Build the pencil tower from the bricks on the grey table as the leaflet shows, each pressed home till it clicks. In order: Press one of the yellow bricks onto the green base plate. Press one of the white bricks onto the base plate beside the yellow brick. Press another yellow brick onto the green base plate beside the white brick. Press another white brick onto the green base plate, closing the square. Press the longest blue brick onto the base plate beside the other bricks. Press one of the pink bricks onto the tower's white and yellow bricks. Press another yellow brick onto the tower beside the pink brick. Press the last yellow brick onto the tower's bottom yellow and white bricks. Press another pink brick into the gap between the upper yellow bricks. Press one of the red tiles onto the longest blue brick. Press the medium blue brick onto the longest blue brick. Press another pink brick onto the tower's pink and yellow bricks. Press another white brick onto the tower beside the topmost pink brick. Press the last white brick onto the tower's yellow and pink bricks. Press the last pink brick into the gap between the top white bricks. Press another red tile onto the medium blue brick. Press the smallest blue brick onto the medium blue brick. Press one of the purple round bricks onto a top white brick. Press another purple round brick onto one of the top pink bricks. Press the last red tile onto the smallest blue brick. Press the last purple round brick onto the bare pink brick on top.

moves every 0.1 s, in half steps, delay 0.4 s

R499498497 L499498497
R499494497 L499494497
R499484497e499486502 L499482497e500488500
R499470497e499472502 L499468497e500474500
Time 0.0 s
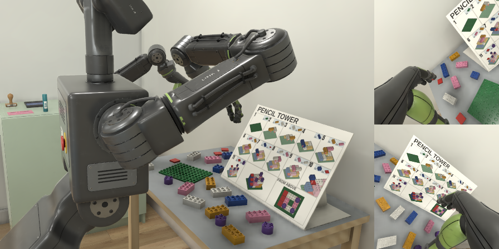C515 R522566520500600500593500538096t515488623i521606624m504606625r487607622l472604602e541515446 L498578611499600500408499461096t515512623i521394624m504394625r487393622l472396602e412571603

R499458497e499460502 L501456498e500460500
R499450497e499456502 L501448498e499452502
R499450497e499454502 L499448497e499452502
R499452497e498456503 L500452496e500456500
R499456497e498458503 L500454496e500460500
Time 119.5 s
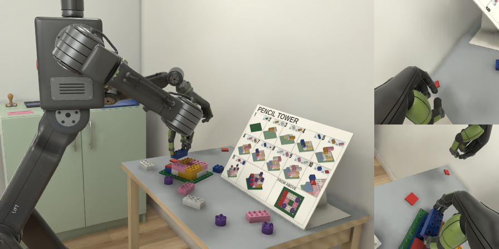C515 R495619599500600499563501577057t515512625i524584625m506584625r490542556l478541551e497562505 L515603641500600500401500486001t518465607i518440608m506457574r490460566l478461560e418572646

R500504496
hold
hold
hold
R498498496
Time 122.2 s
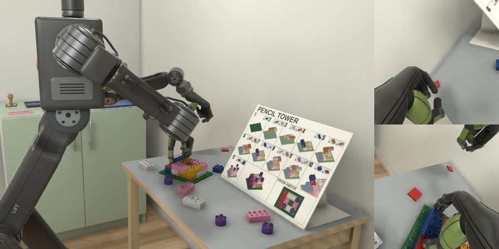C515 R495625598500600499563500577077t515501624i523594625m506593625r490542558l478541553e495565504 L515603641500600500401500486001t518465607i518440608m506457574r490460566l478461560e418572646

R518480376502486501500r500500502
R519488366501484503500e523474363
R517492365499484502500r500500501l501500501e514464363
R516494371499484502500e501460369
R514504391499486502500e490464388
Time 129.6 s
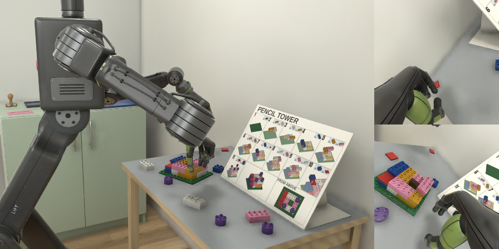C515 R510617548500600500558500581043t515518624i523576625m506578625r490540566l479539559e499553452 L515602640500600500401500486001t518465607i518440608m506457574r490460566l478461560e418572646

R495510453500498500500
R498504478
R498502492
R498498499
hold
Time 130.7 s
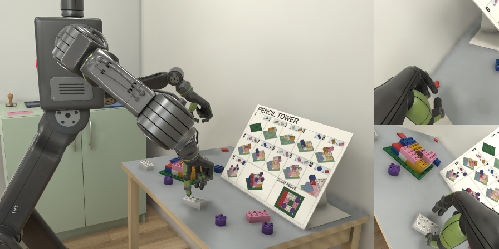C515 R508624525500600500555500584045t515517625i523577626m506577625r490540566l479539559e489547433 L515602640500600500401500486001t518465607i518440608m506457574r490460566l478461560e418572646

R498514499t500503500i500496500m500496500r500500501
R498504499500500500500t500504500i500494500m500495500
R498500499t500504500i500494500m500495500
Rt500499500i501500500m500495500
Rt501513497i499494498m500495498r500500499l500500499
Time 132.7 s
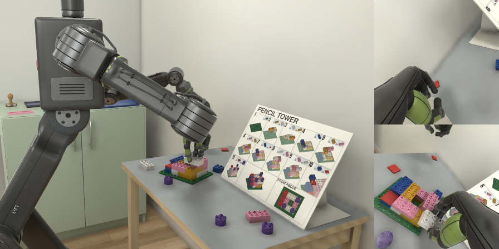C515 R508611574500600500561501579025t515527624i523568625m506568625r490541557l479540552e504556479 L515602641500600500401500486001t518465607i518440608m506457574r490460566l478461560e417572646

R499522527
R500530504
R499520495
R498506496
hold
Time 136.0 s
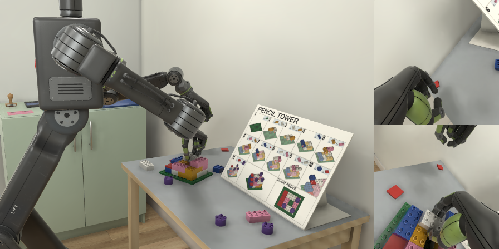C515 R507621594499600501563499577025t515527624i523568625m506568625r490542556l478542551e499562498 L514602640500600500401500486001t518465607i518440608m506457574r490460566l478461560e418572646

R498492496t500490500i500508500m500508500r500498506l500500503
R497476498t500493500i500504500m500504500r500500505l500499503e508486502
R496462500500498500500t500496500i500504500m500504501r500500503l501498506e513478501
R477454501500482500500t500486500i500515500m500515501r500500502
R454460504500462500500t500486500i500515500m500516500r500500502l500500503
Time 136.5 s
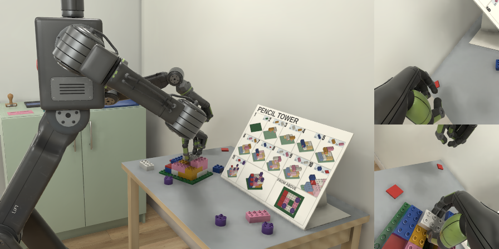C515 R507621594500600500563500577041t515519624i523575625m506575625r490541557l478541552e499562498 L515603641500600500401500486001t518465607i518440608m506457574r490460566l478461560e418572646

R436482507500446500500i500511500r500500502l500500502
R423508509500436500500r500500502
R419522509500432500500i500501500r500500502
R419524509500430500500r500500502l501500501e504480525
R419522509502430501500e503476534
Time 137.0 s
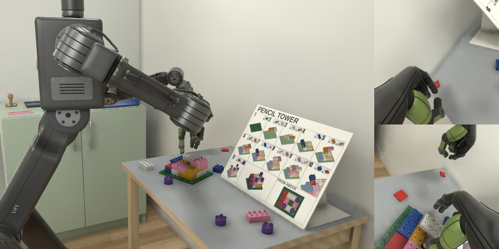C515 R498612595500600500542500591075t515502624i524592625m506593625r490541563l478540558e503556498 L515602641500600500401500486001t518465607i518440608m506457574r490460566l478461560e418572646

R421522510502432501500r500499501e497482542
R425522510500436500500e483510538
R431518509500442500500e469538531
R444514505502456501500e466546520
R464508503501470498500e471536514
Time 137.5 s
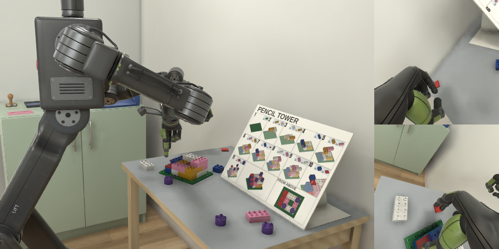C515 R479618598500600500485500599078t515500624i524593626m506594625r490541566l479539560e503552504 L515603641500600500401500486001t518465607i518440608m506457574r490460566l478461560e418572646

R482504499501484498500
hold
hold
hold
hold
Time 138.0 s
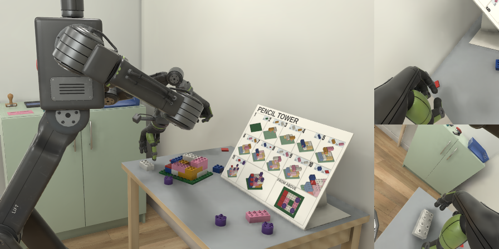C515 R464622600500600500447500585078t515500624i524593626m506594625r490540566l479539560e496560510 L515602641500600500401500486001t518465607i518440608m506457574r490460566l478461560e418572646

R495514497e487518499
R490530497t500504500i500496500m500496500e472536496
R493536496t500510500m500495500r500500499l500500499e467542497
R497532498t500505500r500501500l500499500e470538497
R499524497t500505500i500496500m500495500l501500500e479524500
R499512497t500505500i500496500m500495500r500500501e489510503
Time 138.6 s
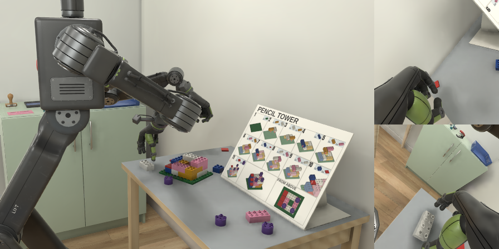C515 R464626600500600500446500584076t515501624i524592626m506593625r490540566l479539560e494564509 L515602641500600500401500486001t518465607i518440608m506457574r490460566l478461560e418572646

R498504499i500496500m500495500e496502502
Rt500499500i500495500m500499500e498502503
Rt500499500m500501500
Rt501508500i500498500m500497500r500500499
Rt501523498i499492500m500490499r500500497l500500498
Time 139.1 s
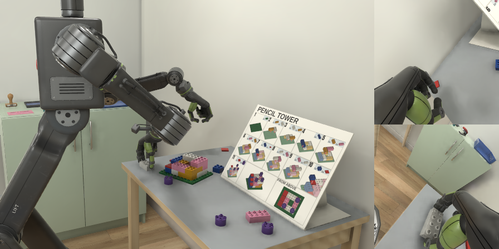C515 R464631600500600500446500584062t515509624i523586625m506586625r490540566l479539560e489569508 L515602641500600500401500486001t518465607i518440608m506457574r490460566l478461560e418572646

Rt503536493i499485499m500484497l500500497
R500498496t503537492i499482498m500482496r500500497
Rt503537491i499481497m500481496r500500497l501500497
Rr500500497
Rr500500497l500500498
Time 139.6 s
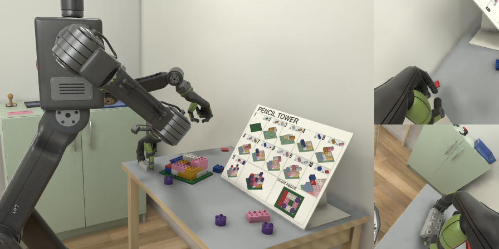C515 R463632600500600500446500584058t515512624i524585626m506585625r490540564l479539557e489570508 L515603641500600500401500486001t518465607i518440608m506457574r490460566l478461560e418572646

Rr500500497l500500498
hold
R498490496r500501497l500501498
R498472496
R506448494500498500500
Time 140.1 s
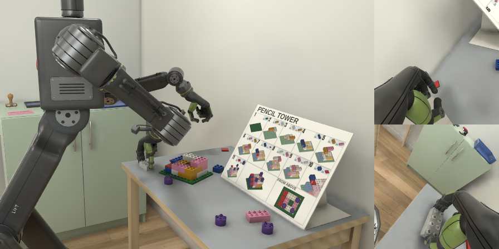C515 R463632600500600500446500584057t515512625i524584625m506584625r490540559l479539554e489570508 L515603641500600500401500486001t518465607i518440608m506457574r490460566l478461560e418572646

R521424487500496500500r500501499l500501499
R546426471500490500500
R578452452500482500500
R599476439500478500500r499501499l500501499
R608484435500476500500
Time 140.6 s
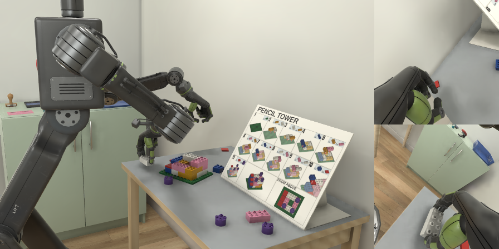C515 R467619598500600500444500583057t515512625i524584625m506584625r490541557l478541552e494566506 L515603641500600500401500486001t518465607i518440608m506457574r490460566l478461560e418572646

R605486438498478499500
R597488443498478499500
R578490452500482500500
R555492464500488500500
R531496478498492499500
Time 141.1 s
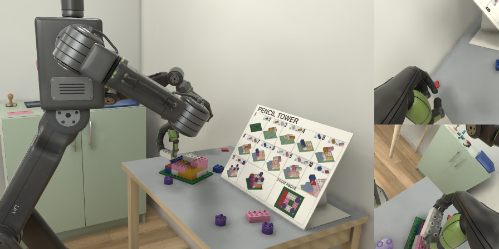C515 R493614582501600500429501570057t515512625i524584625m506584625r490542556l478542551e502558495 L515603640500600500401500486001t518465607i518440608m506457574r490460566l478461560e418572646

R512498491
R501496498500500500500
hold
hold
R494502494
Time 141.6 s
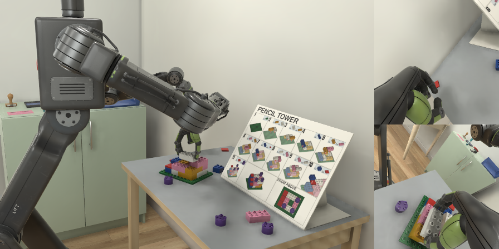C515 R504613576500600500423500563057t515512625i524584625m506584625r490542556l478542551e504556492 L515602641500600500401500486001t518465607i518440608m506457574r490460566l478461560e417572646

R489506491
R491510492503498499500
R495514497
R498518499500500500500
R498520499
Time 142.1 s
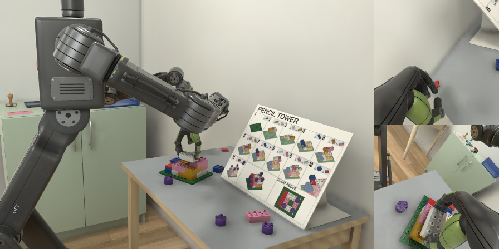C515 R503613575500600500423500564057t515512625i524584625m506584625r490542556l478542551e504556492 L515603641500600500401500486001t518465607i518440608m506457574r490460566l478461560e417572646

R500516500
R500510500
hold
hold
R499498497
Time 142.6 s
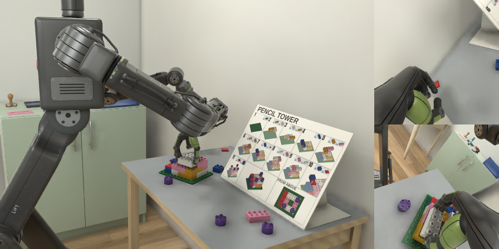C515 R503618575500600500423500563057t515512625i524584625m506584625r490542556l478542551e502558492 L515603641500600500401500486001t518465607i518440608m506457574r490460566l478461560e417572646

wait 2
R499502497
R500508496
R499514495
R499522493e498502503
R499530490498500499500
R499536490497500498500
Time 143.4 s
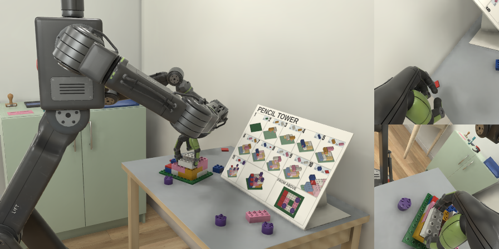C515 R503619576500600500423500563057t515512625i524584625m506584625r490542556l478542551e502559493 L515603641500600500401500486001t518465607i518440608m506457574r490460566l478461560e418572646

hold
R500530488
hold
hold
R499516493t501519498i499491500m500491499
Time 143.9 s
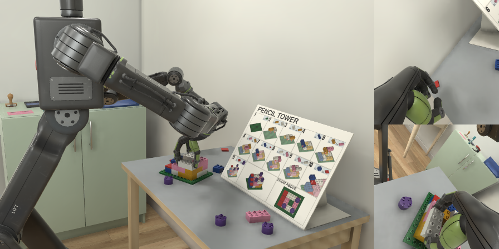C515 R503621576501600501423500563057t515511624i524583625m506584624r490542556l478542551e502559493 L514602640500600500401500486001t518465607i518440608m506457574r490460566l478461560e418572646

R499504497497500501500t500499500i500499500m500499500
R499500497499500502500t500498500i500502500m500502500
R499500497t500496500i500504500m500504500
R498498496t500489499i500510500m500510500r500499502l500499501
R498492496t500489500i500510501m500512501r500498506l501497503
R497478498t500494500i500504500m500505500r500499505l500499503
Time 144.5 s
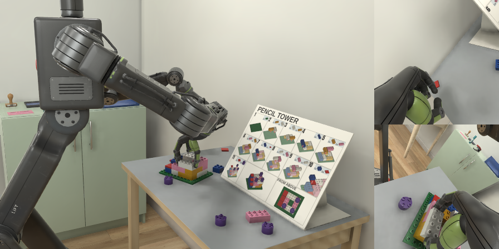C515 R503621576500600500423500563062t515509624i524586625m506586624r490542556l478542551e502559493 L515603641500600500401500486001t518465607i518440608m506457574r490460566l478461560e418572646

R503462495t500509500i500491500m500492500r500500508l501498508
R519452474500506500500t500514500i500488500m500488500l501499506
R538452450500514500500t500513500i500488500m500488500
R555476423500520500500t500501500i500499500m500496500
R569502408500524500500t500509500i499495500m500496500r500500499l500500499e503492419
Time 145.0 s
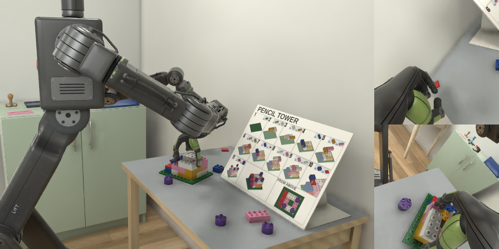C515 R503617575500600500423500563076t515501624i524592625m506593625r490540562l478540555e503557492 L515602641500600500401500486001t518465607i518440608m506457574r490460566l478461560e417572646

R574518399500526500500t500503500i500495500m500496500r500499500l500500501e497494420
R575518400500526500500t500504500i500495500m500495500
R574518402500526500500t500506500i500497500m500496500l501500500
R574518402499526502500t501520497i499491499m500491498r500500497l501501498
R574516402500526500500t500505500i500497500m500497500r500500499l500500499
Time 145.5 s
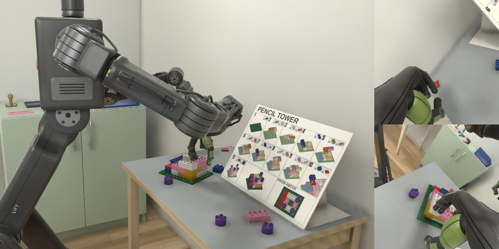C515 R521613553501600500438500578048t515516624i524579625m506580625r490540566l478539559e505554473 L515602640500600500401500486001t518465607i518440608m506457574r490460566l478461560e418572646

R575516400500526500500t500493501i500502500m500502501r500500501l500500501
R574518399500526500500e495492469
R573518401498524499500t500493500e498490480
R570514409499524497500e500494491
R563512418498522499500e502496501
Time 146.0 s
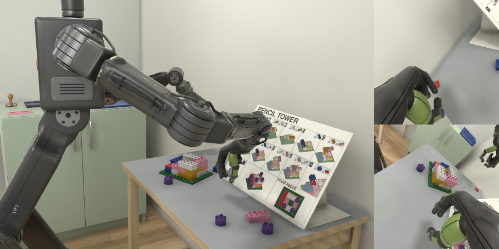C515 R541618526499600500458500591040t515521624i523575625m506576625r490540566l479539559e501554458 L515602640500600500401500486001t518465607i518440608m506457574r490460566l478461560e417572646

R545510438500516500500e505498507
R530506460500510500500
R514502480
hold
hold
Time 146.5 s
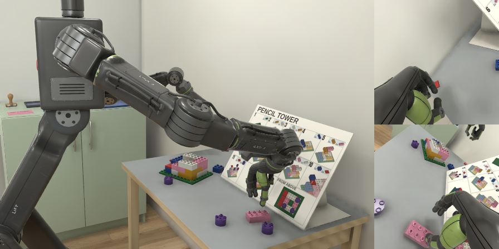C515 R556622506499600500476500597045t515517624i523577625m506577626r490540566l479539560e501552455 L515603640500600500401500486001t518465607i518440608m506457574r490460566l478461560e417572646

hold
hold
R497498501
hold
hold
R491512504
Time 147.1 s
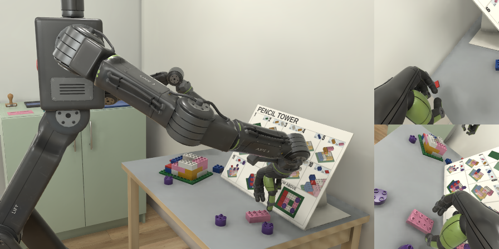C515 R558623504499600500477500597045t515516624i523577625m506577626r490540566l479539560e501552456 L515602640500600500401500486001t518465607i518440608m506457574r490460566l478461560e417572647

R485526505t500504500i500496500m500496500
R489532503t501510499m500495499r500500499l500500499
R496530500t500505500i500496500m500495500r500501500
R497524498t500503500i500495500m500495500
R498514499t499502501m500495500
Rt500498500i500495500m500495500l501500501
Rt500497500i500495500m500495500
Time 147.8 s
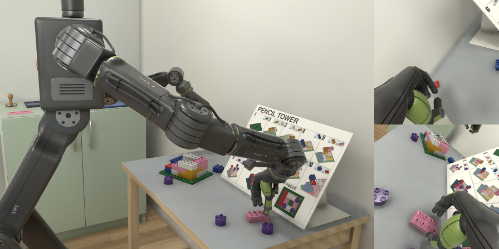C515 R557628505499600500477500597036t516523624i523573625m506573625r490540566l478539559e501555458 L515602640500600500401500486001t518465607i518440608m506457574r490460566l478461560e417572646

Ri500495500m499500500
Ri500495500m500501500
Ri500497500m500502500r500499500
Rt501514498i499495499m500493498r500500498l500500499
Rt502528493i498489496m500486495r500500497l500500497
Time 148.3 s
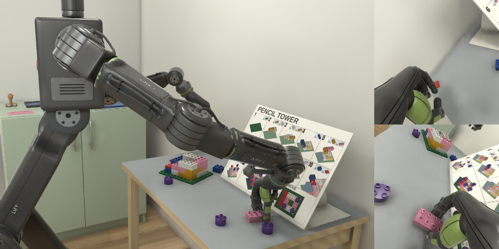C515 R556631505499600500477500597030t515520624i523566625m506567625r490541566l479539560e501556460 L515602640500600500401500486001t518465607i518440608m506457574r490460566l478461560e417572646

Rt504536488i498484494m499483493r500500497
Ri498483493r500500497l501500497
Rt504535487i498481493m499483493r500500497
Rr500500497l501501498
R497494501r500500497l500500498
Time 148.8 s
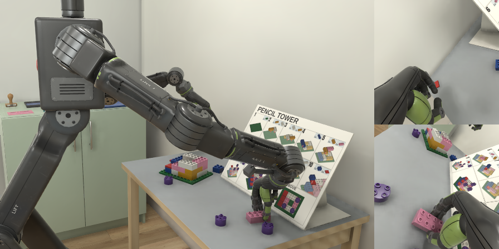C515 R557631505499600500477500597026t515524624i523564625m506565625r490540564l479539557e501556460 L515602640500600500401500486001t518465607i518440608m506457574r490460566l478461560e417572646

R496478500
R492460507500498500500r500501497l500500498
R472452537500490500500
R448456571500484500500e502488488
R429464596500480500500r500501498l500501499e503492499
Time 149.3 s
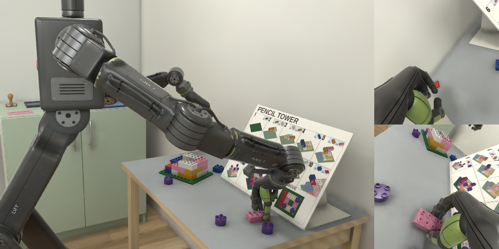C515 R556631505499600500477500597025t515524624i524564625m506565625r490540560l479539554e500555458 L515602640500600500401500486001t518465607i518440608m506457574r490460566l478461560e417572646

R423470606502476501500e507500520
R421472609502474501500e513504537
R422474608500476500500r500501499l500501499e514504545
R422474608500476500500e515504555
R421474607502476501500e516502564
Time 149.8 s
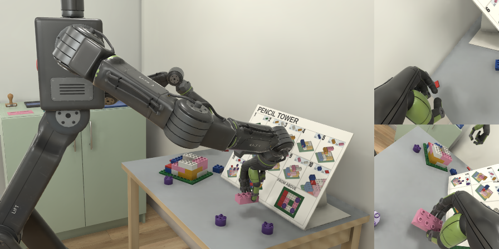C515 R545620521500600500465500594025t515524624i524564625m506565625r490542557l479540552e501553456 L515602640500600500401500486001t518465607i518440608m506457574r490460566l478461560e417572646

R422472608502476501500
R423472606500476500500
R422474605500476500500
R422474605502476501500
R425474602502478501500e498492600
